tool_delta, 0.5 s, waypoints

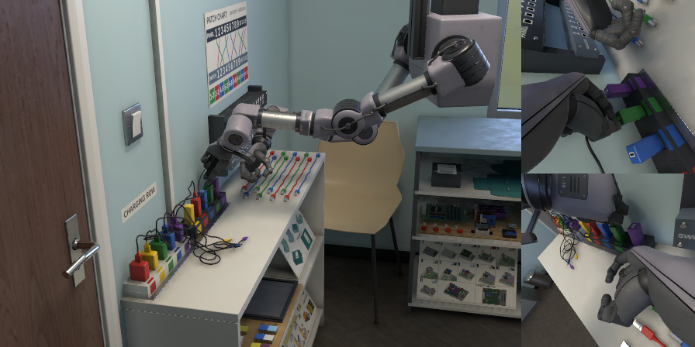R -16 694 1879, 40 51 -76, -90 35 -24, 10, tips 16 29 109, 22 64 109, 5 43 74, -11 40 66, -27 38 59. L -183 678 1837, -61 79 -10, -2 -14 -99, 0, tips 20 -32 125, 20 -46 118, 5 -41 112, -11 -33 67, -26 -32 61. Base. Camera 785, -1 34 94, 100 3 0

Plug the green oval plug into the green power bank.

R500499502500500500501t500500499i500500500m500500500r500499499l500500500 L512502508500501500500t506459479i498515491m500501499r500500500l500499500 B500500500
